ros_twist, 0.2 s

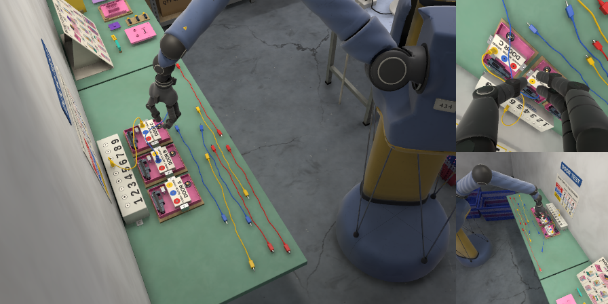R 125 -1029 164, 9 -19 -98, 35 93 -15, 16, tips 0 -20 176, 15 17 177, -15 20 177. Base. Camera 1211 -521 1375, -61 -15 -78, -14 99 -8

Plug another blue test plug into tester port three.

twist: {linear: {x: -0.160, y: -0.031, z: 0.025}, angular: {x: 0.33, y: 0.71, z: 0.37}}
gripper: {position: 0.020}
thumb: {thumb_x: 0.000, thumb_y: -0.006, thumb_z: -0.002}
index: {index_x: 0.000, index_y: 0.007, index_z: 0.003}
middle: {middle_x: 0.000, middle_y: 0.003, middle_z: 0.005}
cmd_vel: {linear: {x: 0.000, y: 0.000}, angular: {z: 0.00}}
